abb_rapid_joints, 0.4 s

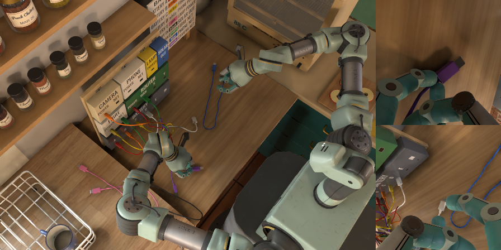R joints 106 64 -107 127 -130 63 30, 521 -240 189, 58 28 -77, -69 -33 -64, 28, tips 0 29 102, 17 9 147, -16 9 147. L joints 88 23 -110 91 -84 78 -101, 417 43 18, -40 -26 -88, -62 -63 47, 13, tips 0 -28 101, 12 -3 146, -2 -3 143. Torso joints 389. Base. Camera 148 435 1333, 27 -36 -89, -77 -64 2
T_ROB_R: MoveAbsJ [106.3,64.3,-106.5,126.8,-130.3,62.6,29.5], vmax, fine, tool0;
T_ROB_R: g_MoveTo 28.3;
T_ROB_R: Set_thumb [0.0,28.6,102.3];
T_ROB_R: Set_index [16.7,9.4,146.7];
T_ROB_R: Set_middle [-16.2,9.3,146.9];
T_ROB_L: MoveAbsJ [87.5,23.5,-110.0,91.5,-84.5,78.0,-101.3], vmax, fine, tool0;
T_ROB_L: g_MoveTo 13.4;
T_ROB_L: Set_thumb [0.0,-27.9,101.5];
T_ROB_L: Set_index [12.3,-3.4,146.0];
T_ROB_L: Set_middle [-2.2,-2.7,142.5];
Set_torso [389.2];
Set_base [0.0,0.0,0.0];

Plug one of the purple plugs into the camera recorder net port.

T_ROB_R: g_MoveTo 28.4;
T_ROB_R: Set_thumb [0.0,28.7,102.2];
T_ROB_R: Set_index [16.7,9.2,146.8];
T_ROB_R: Set_middle [-16.2,9.5,146.9];
T_ROB_L: MoveAbsJ [88.3,23.7,-109.7,92.0,-84.2,78.5,-101.1], vmax, fine, tool0;
T_ROB_L: g_MoveTo 12.4;
T_ROB_L: Set_thumb [0.0,-28.0,101.2];
T_ROB_L: Set_index [-0.3,-0.6,140.2];
T_ROB_L: Set_middle [14.5,-1.6,131.8];
Set_base [0.1,0.0,0.0];
